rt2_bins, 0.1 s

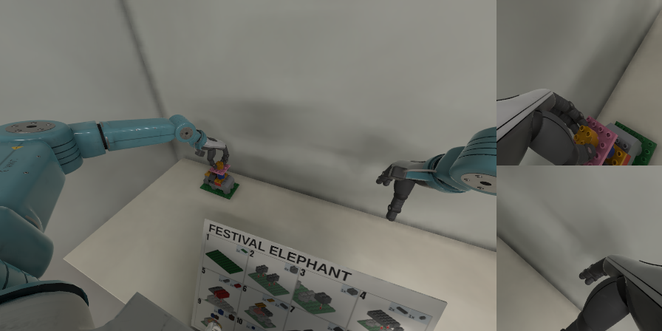R 526 -178 260, 0 0 -100, 100 0 0, 96, tips 15 -12 123, 21 106 124, 4 106 125. L 582 352 148, 0 0 -100, -94 35 0, 24, tips 15 -28 124, 24 -67 125, 6 -66 125. Base. Camera 148 34 586, 70 30 -65, 40 -92 0

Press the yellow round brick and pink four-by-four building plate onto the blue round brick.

0 128 128 128 128 128 128 0 128 128 128 128 128 128 128 128 128 128 128 127 128 128 128 232 128 128 128 128 128 128 128 128 128 128 128 128
